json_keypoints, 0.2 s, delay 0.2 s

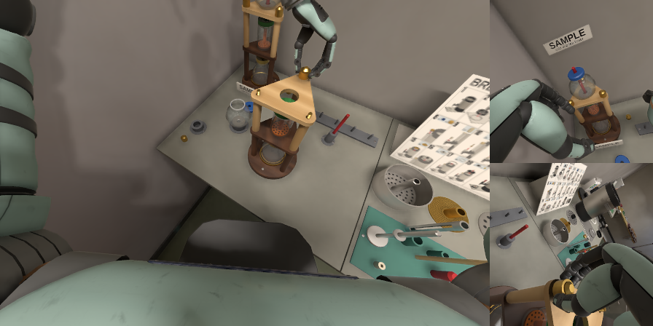R 494 -106 1083, -19 7 -98, -39 -92 1, 17, tips 12 23 104, 20 52 105, 6 54 105. L 628 74 1252, -6 -34 -94, -99 17 0, 27, tips 12 -12 104, 12 -67 105, 5 -37 63. Base. Head 4 55. Camera 142 5 1321, 43 4 -90, 7 -100 -1
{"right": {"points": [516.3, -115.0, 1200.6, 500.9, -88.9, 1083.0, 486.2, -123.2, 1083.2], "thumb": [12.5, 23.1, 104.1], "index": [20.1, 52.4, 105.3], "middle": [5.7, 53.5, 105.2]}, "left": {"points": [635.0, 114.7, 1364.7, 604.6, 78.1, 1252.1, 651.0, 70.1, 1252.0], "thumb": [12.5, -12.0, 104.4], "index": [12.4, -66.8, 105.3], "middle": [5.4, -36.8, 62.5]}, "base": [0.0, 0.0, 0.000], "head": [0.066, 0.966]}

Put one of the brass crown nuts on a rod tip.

{"right": {"points": [515.3, -117.8, 1201.5, 502.5, -90.9, 1083.9, 484.8, -121.7, 1084.1], "thumb": [11.9, 22.6, 104.1], "middle": [5.7, 53.6, 105.2]}, "left": {"points": [635.1, 114.9, 1364.7, 604.4, 78.4, 1252.0, 651.4, 70.4, 1251.9], "thumb": [12.4, -11.9, 104.7], "index": [12.5, -66.7, 104.9], "middle": [5.4, -37.0, 62.2]}, "base": [0.0, -0.2, 0.000]}
